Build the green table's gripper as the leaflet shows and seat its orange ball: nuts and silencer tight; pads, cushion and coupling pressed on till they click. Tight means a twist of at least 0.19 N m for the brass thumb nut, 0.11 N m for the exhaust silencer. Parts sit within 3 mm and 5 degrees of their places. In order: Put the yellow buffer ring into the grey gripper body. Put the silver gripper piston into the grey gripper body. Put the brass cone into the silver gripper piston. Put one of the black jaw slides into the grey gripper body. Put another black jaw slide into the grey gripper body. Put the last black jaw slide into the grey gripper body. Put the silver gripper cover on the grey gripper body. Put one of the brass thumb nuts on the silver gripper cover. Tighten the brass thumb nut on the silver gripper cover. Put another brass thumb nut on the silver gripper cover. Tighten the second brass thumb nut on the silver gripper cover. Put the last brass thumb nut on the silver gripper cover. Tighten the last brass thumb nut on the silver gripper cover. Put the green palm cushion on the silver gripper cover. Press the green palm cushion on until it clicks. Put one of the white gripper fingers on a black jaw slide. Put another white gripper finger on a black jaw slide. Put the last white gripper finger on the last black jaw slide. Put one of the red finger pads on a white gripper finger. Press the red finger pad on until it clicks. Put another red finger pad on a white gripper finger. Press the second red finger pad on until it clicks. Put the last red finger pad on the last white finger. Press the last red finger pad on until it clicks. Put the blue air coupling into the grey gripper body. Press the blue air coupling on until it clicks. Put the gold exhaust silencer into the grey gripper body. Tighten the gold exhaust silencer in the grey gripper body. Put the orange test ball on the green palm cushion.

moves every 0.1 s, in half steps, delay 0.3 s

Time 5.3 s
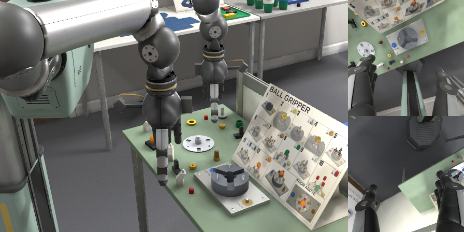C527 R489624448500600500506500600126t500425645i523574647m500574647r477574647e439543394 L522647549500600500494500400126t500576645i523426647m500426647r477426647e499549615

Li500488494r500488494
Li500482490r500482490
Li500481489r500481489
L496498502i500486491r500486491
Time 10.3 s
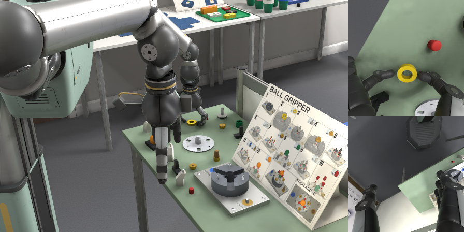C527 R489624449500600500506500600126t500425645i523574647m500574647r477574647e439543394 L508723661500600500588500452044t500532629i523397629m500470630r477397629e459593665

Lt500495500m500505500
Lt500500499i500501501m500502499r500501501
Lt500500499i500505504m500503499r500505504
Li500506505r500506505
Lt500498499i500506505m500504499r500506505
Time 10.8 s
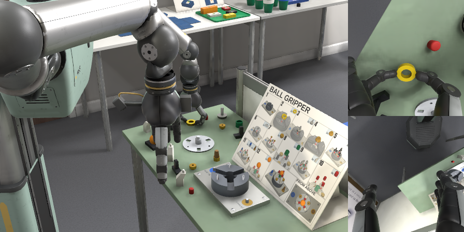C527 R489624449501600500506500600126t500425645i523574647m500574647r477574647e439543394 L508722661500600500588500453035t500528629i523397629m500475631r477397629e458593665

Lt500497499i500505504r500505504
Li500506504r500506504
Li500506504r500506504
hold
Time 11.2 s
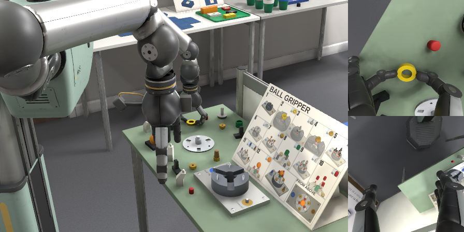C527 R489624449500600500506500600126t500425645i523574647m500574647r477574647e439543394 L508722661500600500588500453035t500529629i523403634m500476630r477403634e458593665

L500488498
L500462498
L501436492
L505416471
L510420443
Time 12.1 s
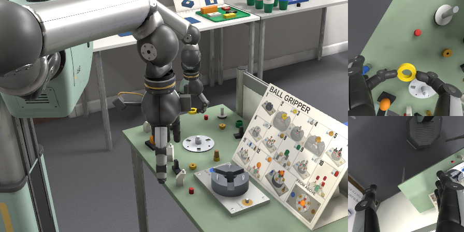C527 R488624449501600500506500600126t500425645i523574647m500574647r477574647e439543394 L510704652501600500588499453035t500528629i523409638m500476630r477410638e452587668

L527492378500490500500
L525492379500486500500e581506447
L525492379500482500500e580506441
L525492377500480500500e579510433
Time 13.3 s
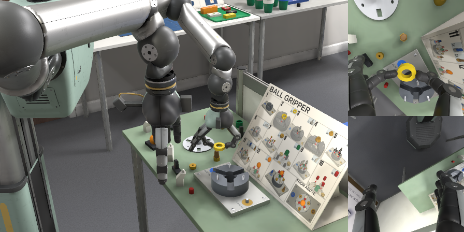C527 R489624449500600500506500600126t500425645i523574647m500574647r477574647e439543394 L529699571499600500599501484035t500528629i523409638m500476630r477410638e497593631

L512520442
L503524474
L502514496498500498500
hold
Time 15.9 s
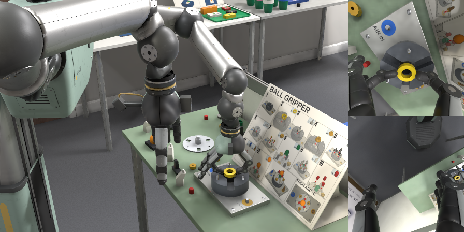C527 R489624448501600500506500600126t500425645i523574647m500574647r477574647e439543394 L534706547500600500600500491035t500528629i523409638m500476630r477410638e505601606

L498504502
L498502502
L498502502
L498502502
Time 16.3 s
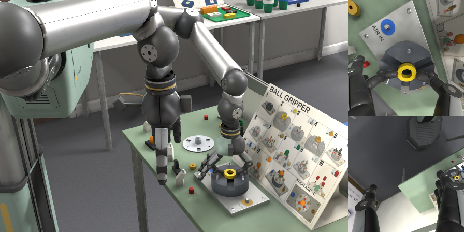C527 R489624448500600500506500600126t500425645i523574647m500574647r477574647e439543394 L534708547500600500600500491035t500529629i523409638m500476630r477410638e505601606

L498502502
L498504502
L498504500
L498498502
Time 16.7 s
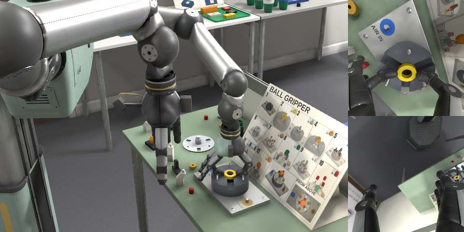C527 R489624448500600500506500600126t500425645i523574647m500574647r477574647e439543394 L534708547500600500600500491035t500529629i523409638m500476630r477410638e505602605

hold
hold
L498498500
hold
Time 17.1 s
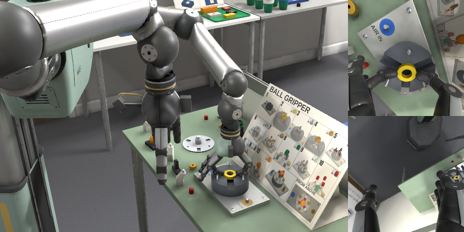C527 R489624448501600500506500600126t500425645i523574647m500574647r477574647e439543394 L534708547500600500600500491035t500528629i523409638m500476630r477410638e505602605

hold
Lm500502499
Lt500499500m500501500
Lt500501500m500499500
hold
Lt500502500m500499500
Lt500502500m500499500
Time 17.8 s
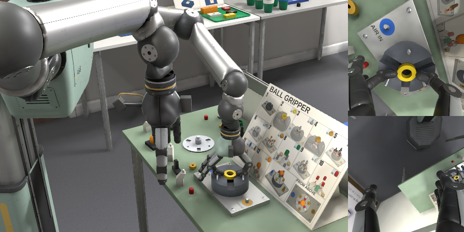C527 R489624448500600500506500600126t500425645i523574647m500574647r477574647e439543394 L534708547500600500600500491036t500529629i523409638m500475630r477410638e505602605

Lt500504500m500497500
hold
hold
hold
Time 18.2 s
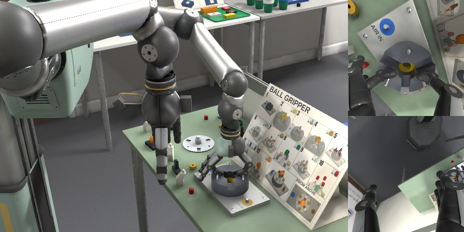C527 R489624448501600500506500600126t500425645i523574647m500574647r477574647e439543394 L534708547500600500600500491039t500530629i523409638m500474630r477410638e505602605

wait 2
L497472508t500499500i500488491m500502500r500488491
L492448521t500496500m500505500
L482452558498498500500t500493500m500509500
L472470598t500493500m500505500
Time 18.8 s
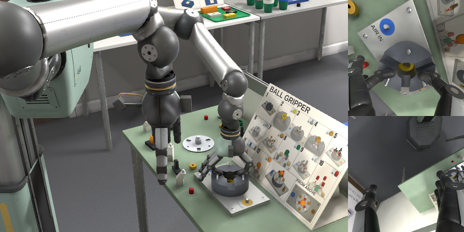C527 R489624448501600500506500600126t500425645i523574647m500574647r477574647e439543394 L534708547500600500600500491044t500533629i523409638m500472630r477410638e505602605

L467484620500498500500m500505500
L465490625500496500500t500496500
L465494623
L467494622500496502500t500496499e437482589
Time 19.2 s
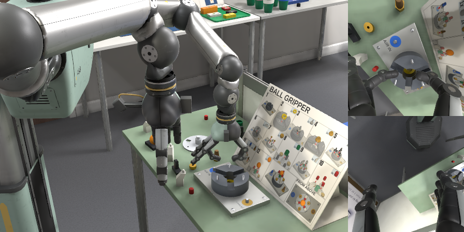C527 R489624448500600500506500600126t500425645i523574647m500574647r477574647e439543394 L531699558500600499600500492032t500528629i523398630m500478630r477398630e502596620

L473494624500496502500t500496499e435476582
L485494622500496500500t500500499m500501500
L504494624500496500500t500499499i500503503m500504499r500503503
L518494625500496500500t500498500i500499500m500500501r500499500
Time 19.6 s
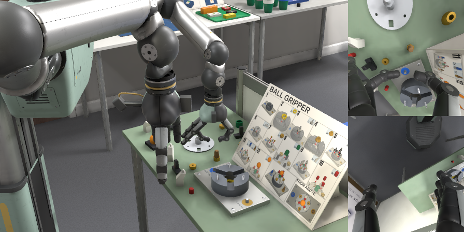C527 R489624449500600500506500600126t500425645i523574647m500574647r477574647e439543394 L524698586500600499600500495025t500524629i523398629m500481630r477398629e489593642

L527496622502494500500t500498500i500501501m500502500r500501501
L533496621502494500500i500499499m500499501r500499499
L537494619500496500500t500499500m500499500
L537492619500496500500r500498498e500490502
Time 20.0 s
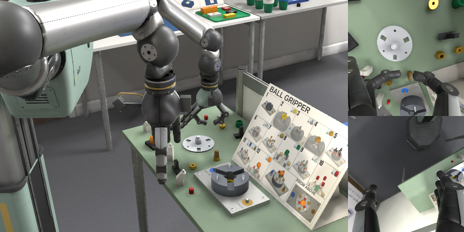C527 R488624449501600500506500600126t500425645i523574647m500574647r477574647e439543394 L524697614500600499600500498022t500522628i523398630m500483630r477398630e474589656

L535492619i500498498
L537494619502498500500
L532498611502496500500r500497497
L529502599
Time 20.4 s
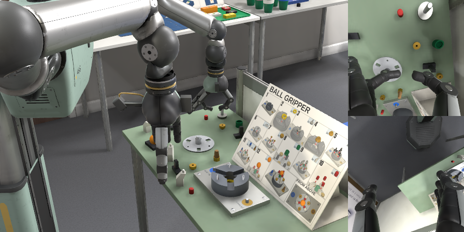C527 R489624449501600500506500600126t500425645i523574647m500574647r477574647e439543394 L532696641500600499600500501021t500521629i523399631m500482631r477399631e470588659

L520516568
L510526535
L503518512
hold
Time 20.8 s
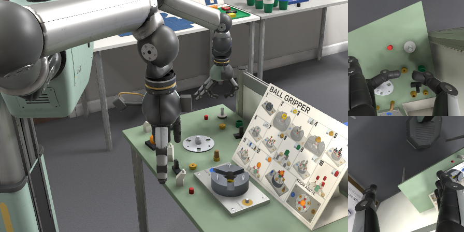C527 R489624449501600500506500600126t500425645i523574647m500574647r477574647e439543394 L540696666500600499600501503021t500521629i523399631m500482631r477399631e475589656

hold
hold
hold
hold
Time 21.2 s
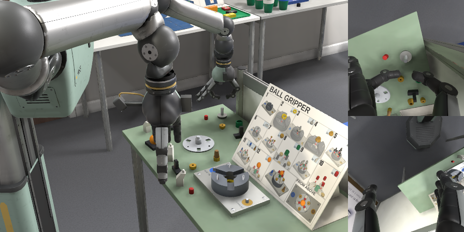C527 R489624449500600500506500600126t500425645i523574647m500574647r477574647e439543394 L542700670500600499600500503021t500521629i523399631m500482631r477399631e478592653

hold
L498498496
hold
hold
hold
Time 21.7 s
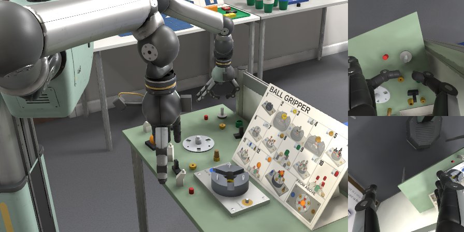C527 R489624449500600500506500600126t500425645i523574647m500574647r477574647e439543394 L542700670500600500600500503021t500521629i523399631m500482631r477399631e478592653

L494528503
L493558507
L495566507
L496554502
L496532500
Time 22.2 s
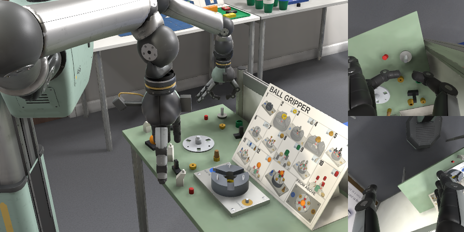C527 R488624449501600500506500600126t500425645i523574647m500574647r477574647e439543394 L541702670500600500600500503021t500521629i523399631m500482631r477399631e479594652

hold
hold
hold
L498498498
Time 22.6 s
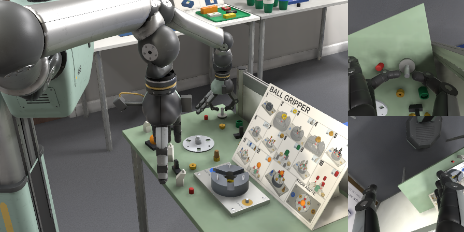C527 R489624449500600500506500600126t500425645i523574647m500574647r477574647e439543394 L541715672499600500600501503021t500521629i523399631m500482631r477399631e482602647

hold
Lt500497500i500498498m500503500r500498498
Lt500495500m500505500
Lm500505500
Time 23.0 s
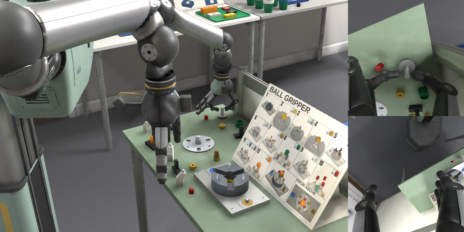C527 R489624449501600500506500600126t500425645i523574647m500574647r477574647e439543394 L541715672500600500600500503021t500521629i523399631m500482631r477399631e482602647

Lt500496500m500505500
Lt500497500m500505500
Lt500497500m500505500
Lt500501499m500501499
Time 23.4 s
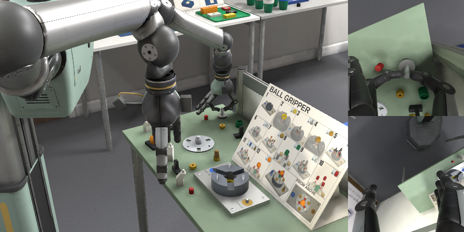C527 R489624449500600500506500600126t500425645i523574647m500574647r477574647e439543394 L541715672500600500600500503013t500517629i523400631m500486631r477400631e482602647

Lt500499498i500499499m500504497r500499499
Lt500497498i500503502m500507496r500503502
Lt500496498i500506505r500506505
Lt500495498i500506505r500506505
Li500505503m500506497r500504503
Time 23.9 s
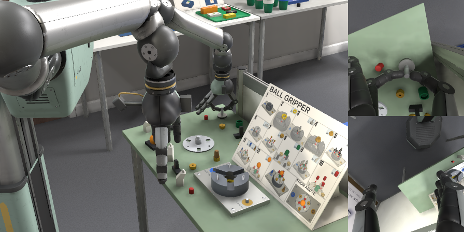C527 R489624449501600500506500600126t500425645i523574647m500574647r477574647e439543394 L541715672500600500600500503009t500516629i523400631m500489630r477400632e482602647

Li500504503r500504503
Li500503502
Li500505503
L498482498i500502501
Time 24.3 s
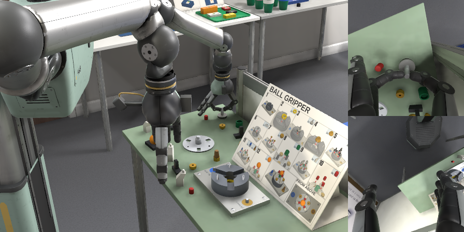C527 R489624449500600500506500600126t500425645i523574647m500574647r477574647e439543394 L541715672500600500600500503007t500515628i523409639m500490630r477408638e482602647

L498456498i500502501r500501501
L496430486i500503502
L494416462500502500500
L494426430
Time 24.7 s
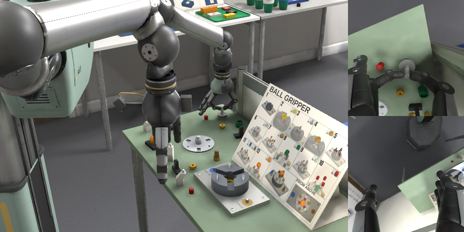C527 R489624449500600500506500600126t500425645i523574647m500574647r477574647e439543394 L541712671500600500600500503007t500515628i523413641m500490630r477410640e481601648

L493454400500502500500
L493476382500504500500i500499499e500482502
L492486376e511490493
L492490374498504500500e519496486
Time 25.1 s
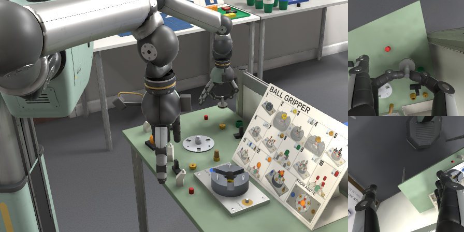C527 R488624449501600500506500600126t500425645i523574647m500574647r477574647e439543394 L540697661501600500600499502007t500515628i523416643m500490630r477411640e475590656

L490492376i500502501
L490490376498504500500
L490490376
L491490378500504500500i500502501
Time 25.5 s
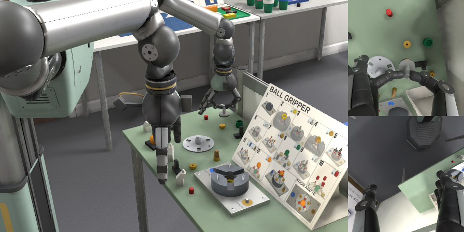C527 R489624449500600500506500600126t500425645i523574647m500574647r477574647e439543394 L539694634501600500600499499007t500515628i523415642m500490630r477411640e476588655

L491492378500504500500
L492492376498504500500e552502444
L491490378498504500500i500502501
L491490378500504500500
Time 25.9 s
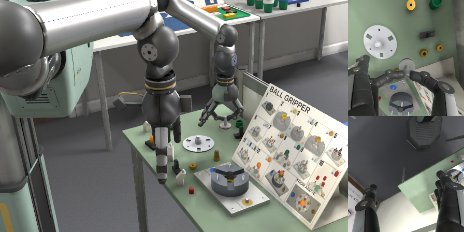C527 R489624449500600500506500600126t500425645i523574647m500574647r477574647e439543394 L537693606501600500600499497007t500515628i523417643m500490630r477411640e483589649

L491492378500504500500
L491490378
L493490378498502500500
L494502386
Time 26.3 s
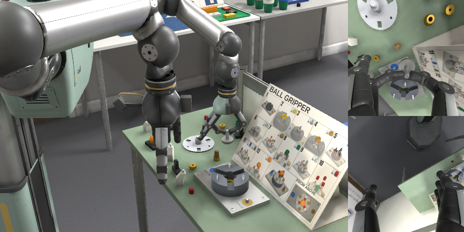C527 R489624449500600500506500600126t500425645i523574647m500574647r477574647e439543394 L536691579501600499600499494007t500515628i523419644m500490630r477411640e494590636

L493518398500502500500e532514410
L493534432
L497542470500502498500
L498536496
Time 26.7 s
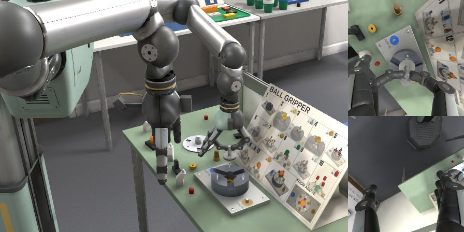C527 R489624448500600500506500600126t500425645i523574647m500574647r477574647e439543394 L534691553500600499600500493007t500515628i523419644m500490630r477411640e503593618

hold
L498500504
hold
hold
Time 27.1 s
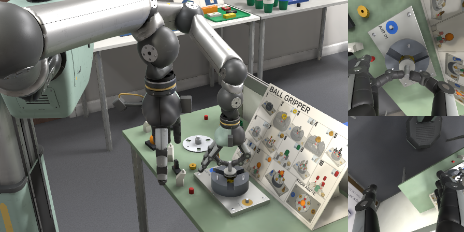C527 R489624448500600500506500600126t500425645i523574647m500574647r477574647e439543394 L534699546500600499600499492007t500515628i523419644m500490630r477411640e506597608

hold
hold
L499498506
hold
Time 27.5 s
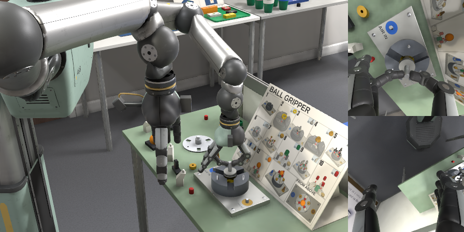C527 R489624448501600500506500600126t500425645i523574647m500574647r477574647e439543394 L534699546501600499600499492007t500515628i523419644m500490630r477411640e506597608

hold
hold
hold
L498500500500500502500
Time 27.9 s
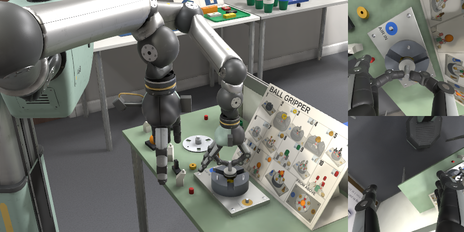C527 R489624448500600500506500600126t500425645i523574647m500574647r477574647e439543394 L534699547501600499600499492007t500515628i523419644m500490630r477411640e506597609

L500500500502500504500
L498504500
L498506500
L498506502
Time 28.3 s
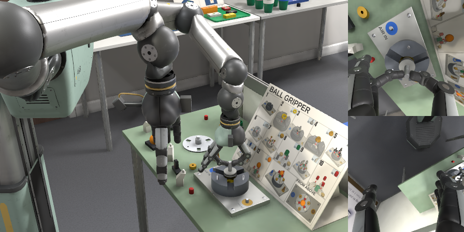C527 R489624448501600500506500600126t500425645i523574647m500574647r477574647e439543394 L534699546500600499600500492007t500515628i523419644m500490630r477411640e506597608

L498504502
L496502502
L496502502
L498504500
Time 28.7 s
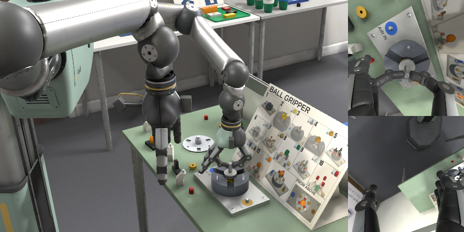C527 R489624448500600500506500600126t500425645i523574647m500574647r477574647e439543394 L534701546499600500600501492007t500515628i523419644m500490630r477411640e506598607

L498508500
L498508502
L498508502
L498506502
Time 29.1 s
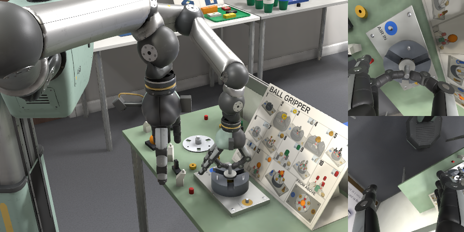C527 R489624448501600500506500600126t500425645i523574647m500574647r477574647e439543394 L534702546499600500600501492007t500515628i523419644m500490630r477411640e506599606

L498508502
L498508502
L498508502
L498508502
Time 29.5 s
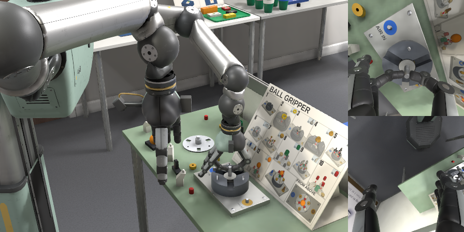C527 R489624448501600500506500600126t500425645i523574647m500574647r477574647e439543394 L534704546499600500600501492007t500515628i523419644m500490630r477411640e506600606

L498508502
L498508502
L498506502
L498506500
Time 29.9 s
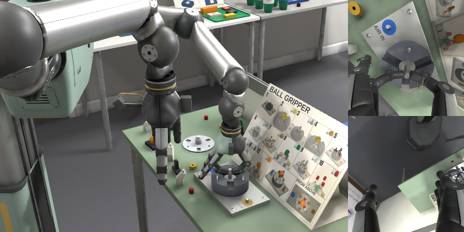C527 R489624448501600500506500600126t500425645i523574647m500574647r477574647e439543394 L534706546499600500600501492007t500515628i523419644m500490630r477411640e506601605

L498504500
L498504502
L498498502
hold
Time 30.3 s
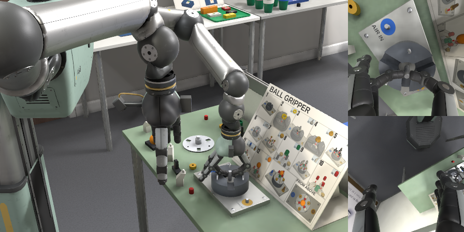C527 R489624448501600500506500600126t500425645i523574647m500574647r477574647e439543394 L534708546499600500600501492007t500515628i523419644m500490630r477411640e505602605

hold
hold
hold
hold
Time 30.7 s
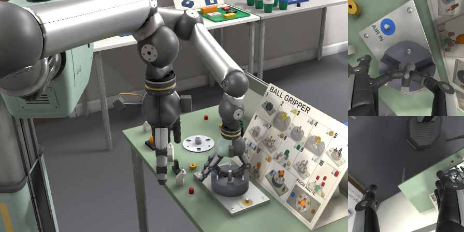C527 R489624448501600500506500600126t500425645i523574647m500574647r477574647e439543394 L534708546499600500600501492007t500515628i523419644m500490630r477411640e505602605

L496500500t500498499m500505498
Lt500499500m500501500
L498500502t500501500m500499500
L498500502
Lt500501500m500499500
L498494502t500501500m500499500
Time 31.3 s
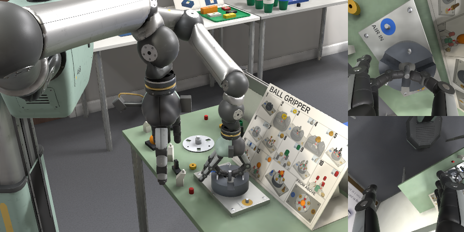C527 R489624448501600500506500600126t500425645i523574647m500574647r477574647e439543394 L534708546499600500600501492008t500515628i523419644m500489630r477411640e505602605

L498468502t500504500m500496500
L498434502t500509501i500491495m500492500r500494496
L498402502t500511500i500487492m500489500r500490493e508440515
L498382500t500511500i500484489m500488500r500490492e509402511
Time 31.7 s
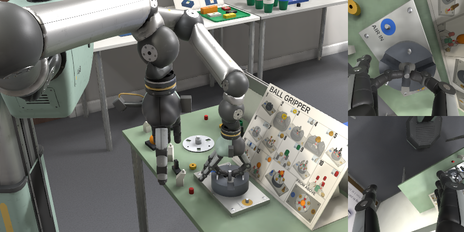C527 R489624448500600500506500600126t500425645i523574647m500574647r477574647e439543394 L534707546499600500600501492011t500517629i523419644m500488630r477411640e505602605

Re504500502 L496372504t500510501i500489492m500489500r500492493e507372505
L492380517t500506501i500491493m500493500r500493494e497368506
L478432555t500503501i500494495r500493494e482422540
L464490591500502500500t500501500r500496496e470478578
